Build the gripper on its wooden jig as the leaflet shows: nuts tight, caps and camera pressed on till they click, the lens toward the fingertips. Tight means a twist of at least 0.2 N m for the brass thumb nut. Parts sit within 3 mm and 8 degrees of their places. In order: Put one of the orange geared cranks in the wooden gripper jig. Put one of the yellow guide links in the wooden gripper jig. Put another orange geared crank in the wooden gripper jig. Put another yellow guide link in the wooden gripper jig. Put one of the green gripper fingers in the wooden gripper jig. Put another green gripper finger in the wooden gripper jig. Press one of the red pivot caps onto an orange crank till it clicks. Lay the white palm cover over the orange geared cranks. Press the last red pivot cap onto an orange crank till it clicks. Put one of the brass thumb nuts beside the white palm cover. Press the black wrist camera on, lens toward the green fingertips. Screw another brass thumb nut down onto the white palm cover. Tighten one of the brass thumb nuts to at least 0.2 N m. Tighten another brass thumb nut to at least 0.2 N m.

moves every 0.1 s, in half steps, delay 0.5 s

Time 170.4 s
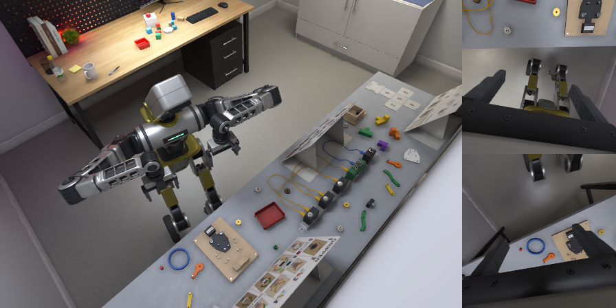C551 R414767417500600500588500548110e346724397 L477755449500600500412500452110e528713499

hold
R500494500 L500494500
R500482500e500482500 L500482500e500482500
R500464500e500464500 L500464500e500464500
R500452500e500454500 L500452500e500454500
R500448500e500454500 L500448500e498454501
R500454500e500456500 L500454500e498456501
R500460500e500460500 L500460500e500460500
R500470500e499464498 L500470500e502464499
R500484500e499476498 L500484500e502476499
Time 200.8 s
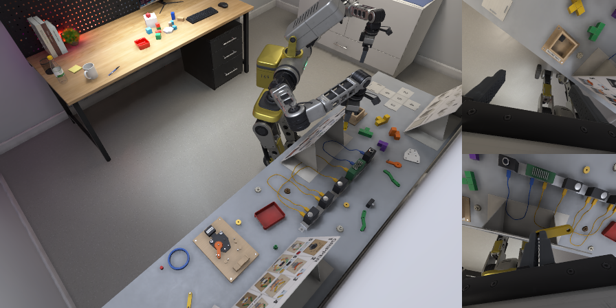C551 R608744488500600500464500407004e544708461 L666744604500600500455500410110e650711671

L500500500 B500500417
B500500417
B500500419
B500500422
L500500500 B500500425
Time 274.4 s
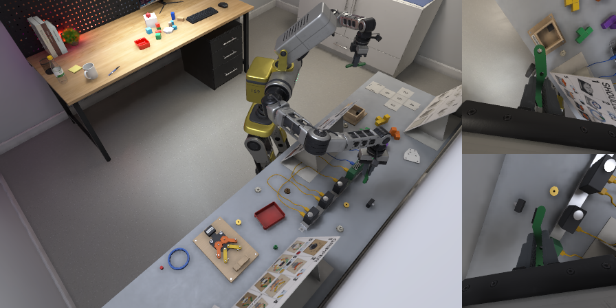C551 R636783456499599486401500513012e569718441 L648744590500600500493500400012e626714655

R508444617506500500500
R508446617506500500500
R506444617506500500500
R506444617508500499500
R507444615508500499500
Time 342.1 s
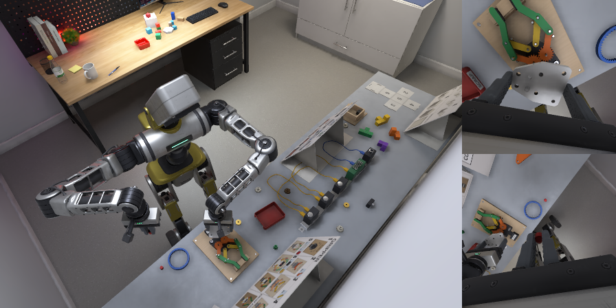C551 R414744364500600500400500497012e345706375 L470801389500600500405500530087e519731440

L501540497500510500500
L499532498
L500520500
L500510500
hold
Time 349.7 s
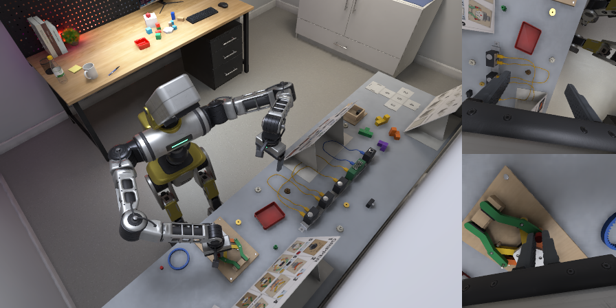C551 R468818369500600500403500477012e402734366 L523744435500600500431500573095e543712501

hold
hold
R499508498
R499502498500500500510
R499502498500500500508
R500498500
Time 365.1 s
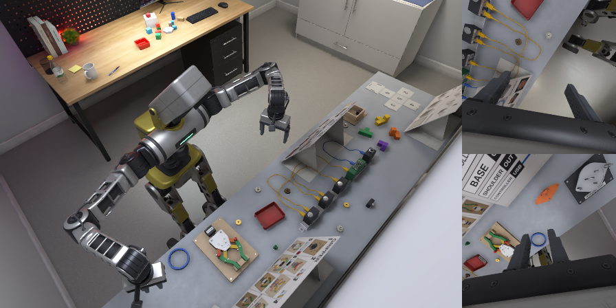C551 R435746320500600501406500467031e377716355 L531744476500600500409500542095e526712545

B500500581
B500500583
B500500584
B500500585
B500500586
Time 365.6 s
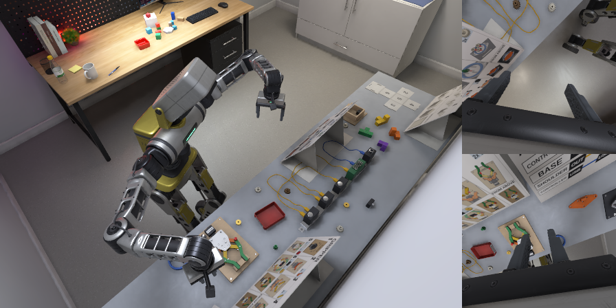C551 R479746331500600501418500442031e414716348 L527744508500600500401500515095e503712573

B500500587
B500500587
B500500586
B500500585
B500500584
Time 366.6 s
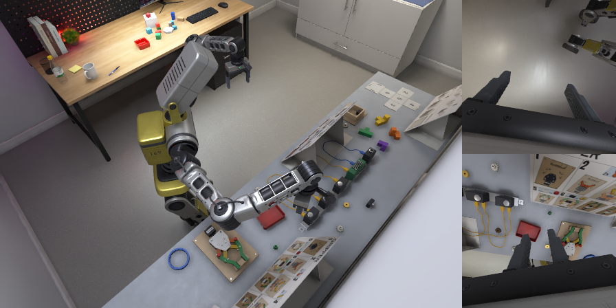C551 R555746397499600500469500405031e492716371 L487744567500600500412500453095e429712605

B500500571
B500500567
B500500564
B500500560
B500500556
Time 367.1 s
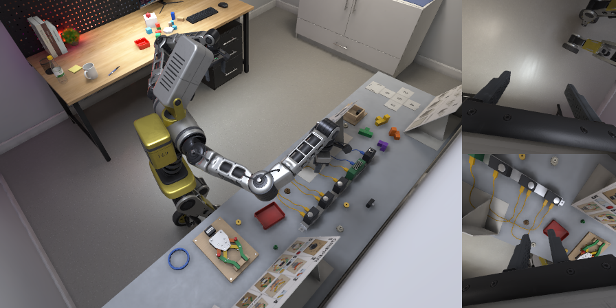C551 R571746437499600500496500400031e520716398 L460744583500600500428500431095e391712602

B500500552
R499500498 L502500499 B500500548
B500500543
B500500538
B500500532
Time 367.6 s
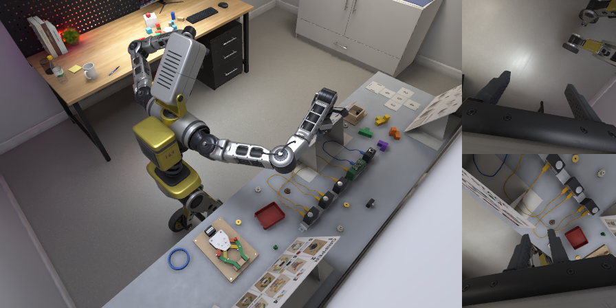C551 R577746475499600500520500402031e536716424 L434744590500600500446500416095e363712593

B500500527
R502500499 B500500522
R501500497 B500500517
L502500499 B500500511
B500500506
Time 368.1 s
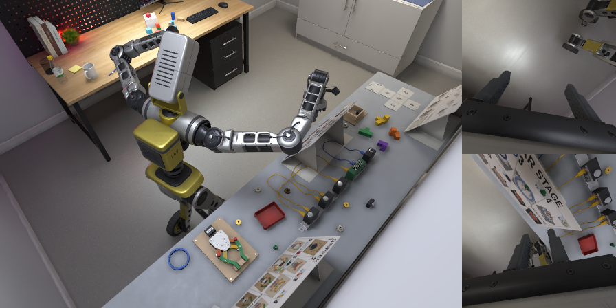C551 R575746501499600500536500407031e543716443 L415744591500600500461500408095e346712583

B503500502
B513500500
B525500499
B537500500
B548500500
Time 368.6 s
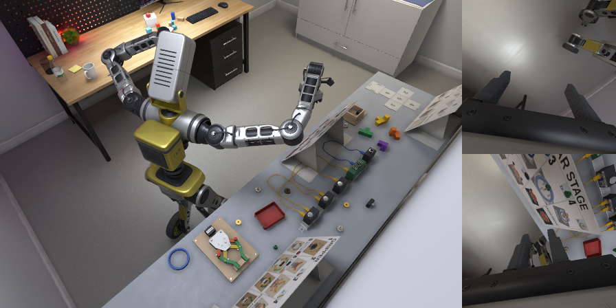C551 R573746511500600500542500409031e545716450 L408744590500600500467500406095e340712579

B556500500
B561500500
B564500500
B564500500
B562500500
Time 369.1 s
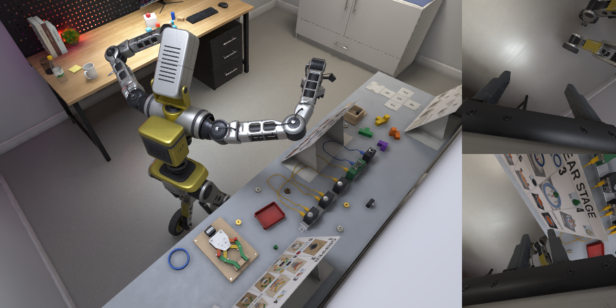C551 R580745524500600500542500409031e552716463 L415744603500600500467500405095e348712592

L500500500 B557500500
B550500500
B540500500
B530500500
R499498496 B518500500
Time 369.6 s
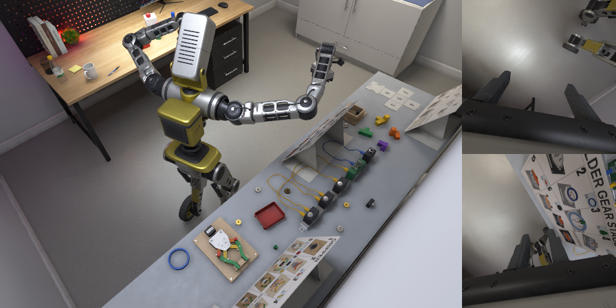C551 R596746551499600500542500409031e569716492 L431744630500600500467500405095e365712621

B507500499
B503500495
B506500488
B511500480
L503502503500502500500 B517500472
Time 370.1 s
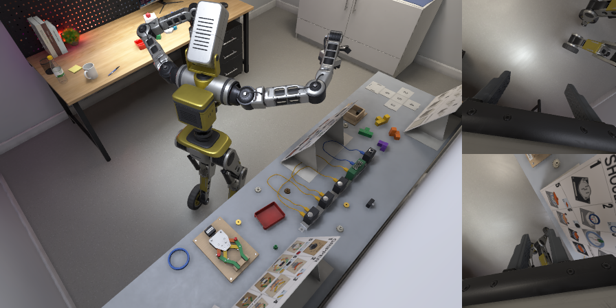C551 R607746571499600500542500409031e579716510 L442744650500600500467500405095e375712639

R502500499 B522499464
R501500497 B526499457
L503500501 B529499451
L503500501 B532499445
B536498439
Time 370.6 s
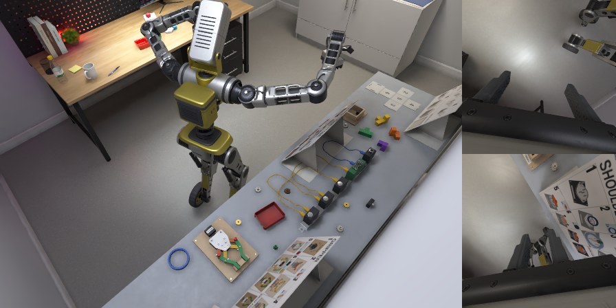C551 R611745566500600500537500407031e580716506 L451744654500600500462500408095e383712647

B539497434
R502502499 B541497430
L502500499 B543497426
R499500498 B546497422
B547497419
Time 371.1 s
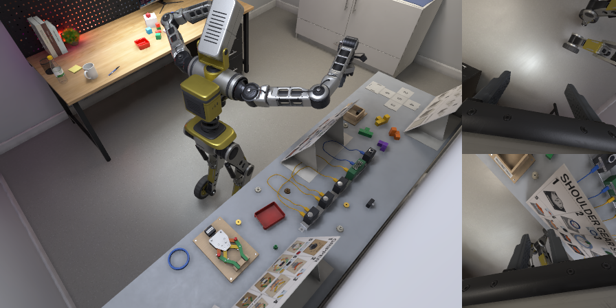C551 R623745548500600500519500402031e581716496 L483744666500600500444500417095e415712671

B548496418
B549496417
B549496416
B548496416
B548496418
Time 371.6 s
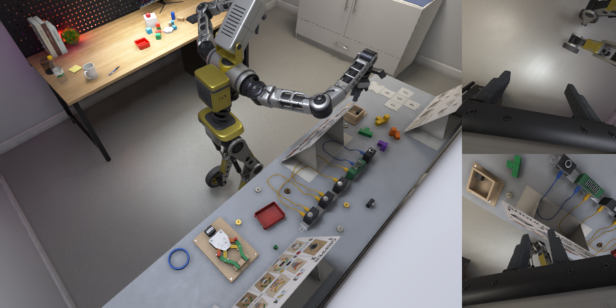C551 R634745518500600500490500400031e578716480 L533744671500600500423500436095e469712695

B547497420
B545497422
B543497425
B541497429
B539498434
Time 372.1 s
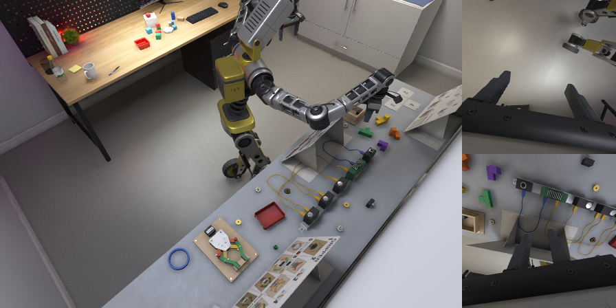C551 R635745483500600500460500408031e571716464 L587744660500600500407500463095e533712703

B536498439
B532498445
R500500500 B529499451
B525499457
L499500503 B521499464
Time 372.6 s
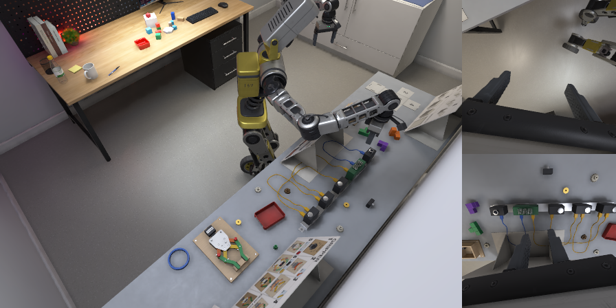C551 R628746453500600501436500423031e560716453 L629744637500600500401500490095e590712693

B516500472
B512500480
R501498504 B507500488
L499500503 B503500495
hold
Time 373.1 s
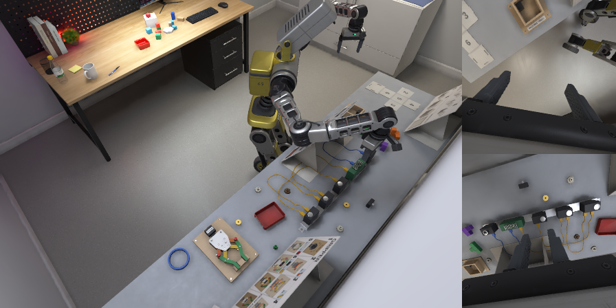C551 R619746436500600501424500435031e552716447 L653744616500600500400500508095e624712678

hold
hold
hold
R500514500500498500507
R500530500500496500500
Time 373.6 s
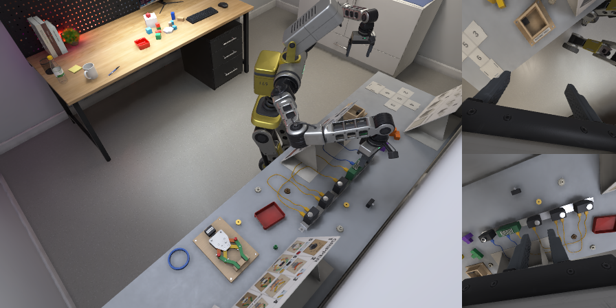C551 R617746432500600501421500439031e551716446 L657744611500600500401500512095e631712674

R500558496500490500500
R502584495500486500500
R502606495500482500500
R502620495500480500500
R502626495500480500500
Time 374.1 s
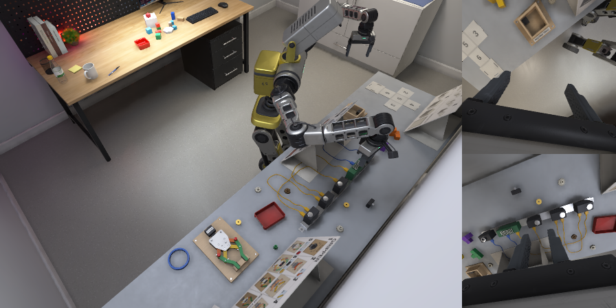C551 R617747432500600500422500438038e550717446 L657744611500600500401500512095e631712674

R502626493499480498500
R502622495499480498500
R502616495500480500500e515518501
R503600497500484500500e520512501
R503584497499490498500
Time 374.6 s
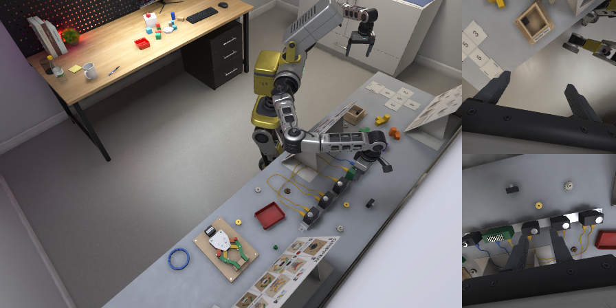C551 R617777431499600500433500425038e547725445 L657744611500600500401500512095e631712674

R501568497499494498500
R499554498
R500536500
R500522500
R500510500
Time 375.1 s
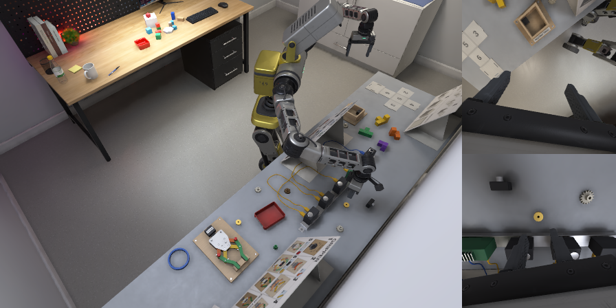C551 R618806429499600500446500416038e551731445 L657744611500600500401500512095e631712674

hold
hold
R500506500
R502512499
R502524499
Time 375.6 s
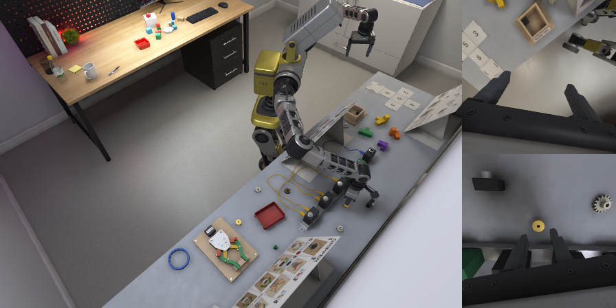C551 R618816429500600500447500415038e553733445 L657744611500600500401500512095e631712674

R502532499
R502536499
R502536499
R502528499
R500516500
